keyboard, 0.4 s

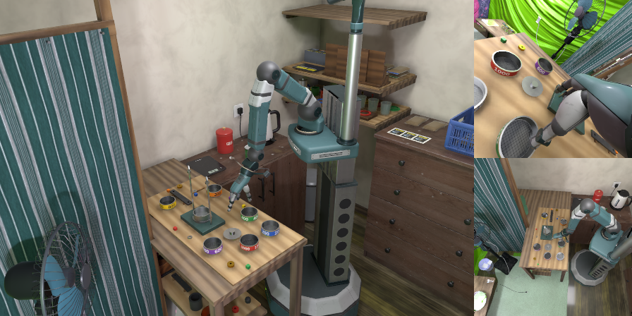R -38 1008 1481, -1 100 0, -79 -1 -61, 72, tips 15 -12 123, 16 106 123, 6 44 74. Base. Camera 1116, -2 46 89, 100 5 0

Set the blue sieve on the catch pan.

> d73 f4 s44 q11 x1
